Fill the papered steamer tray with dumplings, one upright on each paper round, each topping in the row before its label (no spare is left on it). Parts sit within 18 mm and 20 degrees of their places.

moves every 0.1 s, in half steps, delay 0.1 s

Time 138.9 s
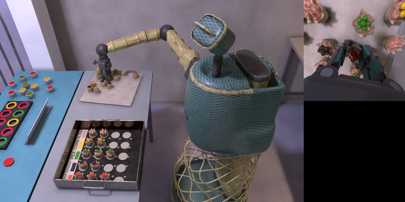C541 R398806681500600500541500591039e512739717

R500502503
R501504506
hold
hold
R500480500
R501454498
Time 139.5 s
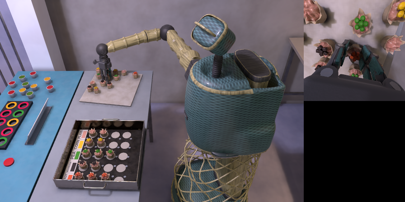C541 R398806682500600500541500591039e513739717

R503426487
R507416469
R512424438501498498500e485492496
R517446406e478496495
R520468387501498498500e476492491
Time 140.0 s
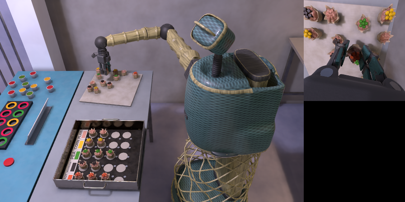C541 R399787674500600500540500591039e510737716

R522484381
R522494378500496500500
R523498380
R522502381498494499500
R521504386498494499500
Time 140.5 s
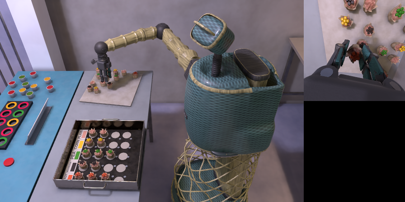C541 R405784640499600501537499593039e500733712

R521504388498494499500
R521504391498494499500
R520506393497494497500e443486469
R520506390496494499500
R521504386497492500500
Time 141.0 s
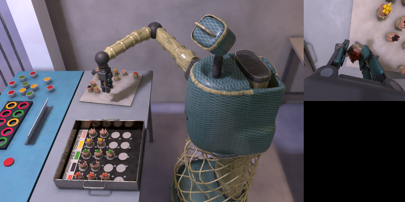C541 R410784613500600501533499594039e486728704

R522500384500492500500
R522500384500492500500
R521502386498492499500
R522502387498492499500e428484436
R521502386498492499500
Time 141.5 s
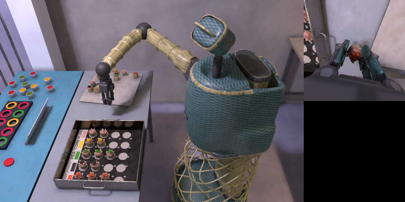C541 R416784583500600501526499597039e466721688

R521502386500492500500
R520502387500494500500
R522502387497494500500
R522502387497492500500e439486414
R520500387500492500500e438490405
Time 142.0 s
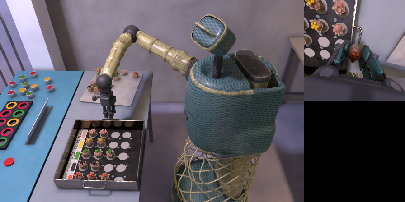C541 R422784549500600501518499598039e448715666

R520502387500492500500
R521502386497494500500
R522500387497494500500
R521500388500494500500
R520502387500494500500e462492392
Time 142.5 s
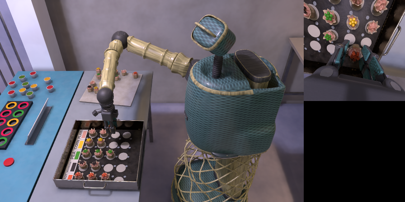C541 R427784519500600501512499599039e434711637

R521502386497494500500e466500393
R522502387497496500500e472500392
R521502388499496502500e479494390
R520502387500496500500e483498388
R520502387
